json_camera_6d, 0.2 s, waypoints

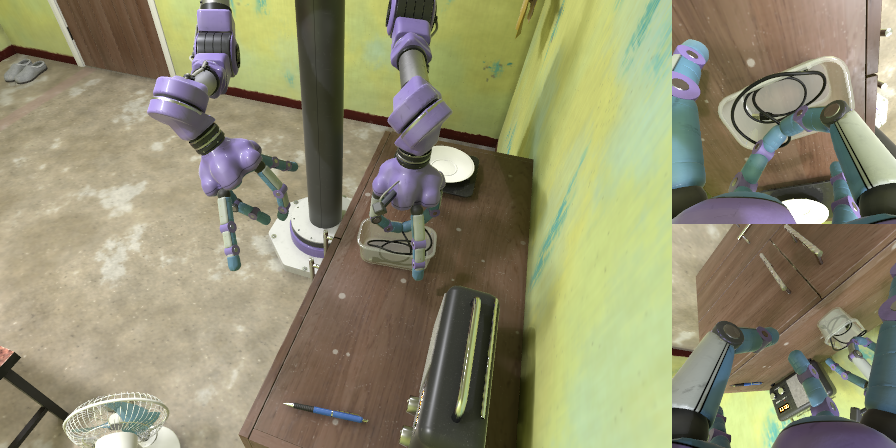R -130 -18 854, 52 69 51, 81 -19 -56, 25, tips 0 -22 179, 143 0 160, 0 22 179, -146 0 157. L 136 12 880, 0 70 71, -99 12 -11, 0, tips 0 7 164, 115 0 177, 1 -8 165, -116 0 177. Camera 720, 0 -69 -73
{"right": {"position": [-0.130, -0.018, 0.854], "rotation": [0.288, -0.698, 0.655, 0.805, -0.194, -0.560], "gripper": 0.025, "thumb": [0.000, -0.022, 0.179], "index": [0.143, 0.000, 0.160], "middle": [0.000, 0.022, 0.179], "ring": [-0.146, 0.000, 0.157]}, "left": {"position": [0.136, 0.012, 0.880], "rotation": [0.160, 0.704, -0.692, -0.987, 0.115, -0.111], "gripper": 0.000, "thumb": [0.000, 0.007, 0.164], "index": [0.115, 0.000, 0.177], "middle": [0.001, -0.008, 0.165], "ring": [-0.116, 0.000, 0.177]}}

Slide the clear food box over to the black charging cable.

{"right": {"position": [-0.130, -0.018, 0.854], "rotation": [0.288, -0.698, 0.655, 0.805, -0.194, -0.560], "gripper": 0.025, "thumb": [0.000, -0.022, 0.179], "index": [0.146, 0.000, 0.157], "middle": [0.000, 0.022, 0.179], "ring": [-0.146, 0.000, 0.157]}, "left": {"position": [0.135, 0.018, 0.882], "rotation": [0.135, 0.702, -0.699, -0.991, 0.090, -0.101], "gripper": 0.000, "thumb": [0.000, -0.002, 0.157], "index": [0.115, 0.000, 0.177], "middle": [0.000, 0.005, 0.154], "ring": [-0.116, 0.000, 0.177]}}
